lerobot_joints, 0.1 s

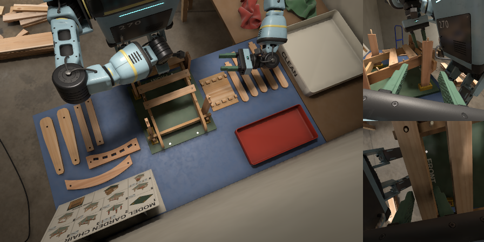R joints 121 12 -101 119 -69 74 11, 267 5 176, -28 0 -96, 96 0 -28, 38. L joints 80 72 -87 94 -11 86 -127, 352 276 173, -35 -94 -2, -92 34 -19, 60. Torso joints 450. Base. Camera 782 -126 1112, -25 13 -96, 38 93 3
{"right_j1.pos": 121.4, "right_j2.pos": 12.2, "right_j3.pos": -100.6, "right_j4.pos": 119.3, "right_j5.pos": -69.4, "right_j6.pos": 74.0, "right_j7.pos": 11.5, "right_grip.pos": 34, "left_j1.pos": 80.3, "left_j2.pos": 71.7, "left_j3.pos": -87.4, "left_j4.pos": 93.7, "left_j5.pos": -11.5, "left_j6.pos": 85.5, "left_j7.pos": -127.1, "left_grip.pos": 54, "t1.pos": 449.5, "forward.pos": 0.0, "left.pos": 0.0, "turn_left.pos": 0.0}

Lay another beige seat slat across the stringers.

{"right_j1.pos": 121.4, "right_j2.pos": 12.2, "right_j3.pos": -100.6, "right_j4.pos": 119.3, "right_j5.pos": -69.4, "right_j6.pos": 74.0, "right_j7.pos": 11.5, "right_grip.pos": 38, "left_j1.pos": 80.3, "left_j2.pos": 71.7, "left_j3.pos": -87.4, "left_j4.pos": 93.7, "left_j5.pos": -11.5, "left_j6.pos": 85.5, "left_j7.pos": -127.1, "left_grip.pos": 54, "t1.pos": 449.5, "forward.pos": 0.1, "left.pos": 0.0, "turn_left.pos": 0.0}
